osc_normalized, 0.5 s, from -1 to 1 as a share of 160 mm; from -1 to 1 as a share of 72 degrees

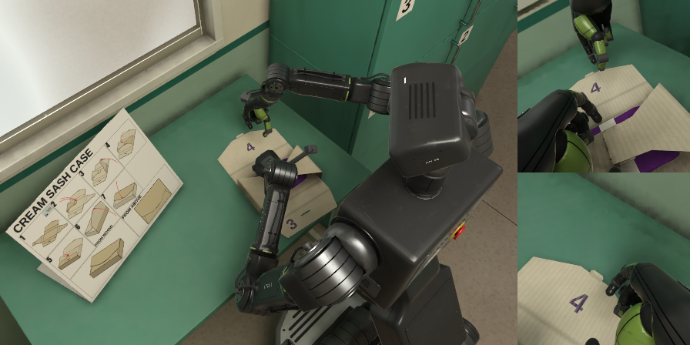R 569 -105 862, -36 20 -91, 93 -3 -37, 39, tips 15 10 116, 15 84 116, 6 44 75, -10 40 66, -21 39 60. L 417 -42 859, -4 -28 -96, -99 17 -1, 40, tips 15 -9 116, 15 -85 117, 6 -44 74, -10 -40 66, -21 -39 60. Base. Camera -113 535 2028, 41 -38 -83, -69 -72 0

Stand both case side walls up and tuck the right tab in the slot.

[-0.003, -0.002, 0.002, 0.000, 0.000, 0.000, 0.18, 0.000, 0.000, 0.000, 0.000, 0.000, 0.000, 0.000, 0.000, 0.000, 0.000, 0.000, 0.000, 0.000, 0.000, 0.000, -0.003, 0.000, -0.023, 0.003, 0.004, 0.002, 0.16, 0.000, 0.000, 0.000, 0.000, 0.000, 0.000, 0.000, 0.000, 0.000, 0.000, 0.000, 0.000, 0.000, 0.000, 0.000, 0.000, 0.000, 0.000]
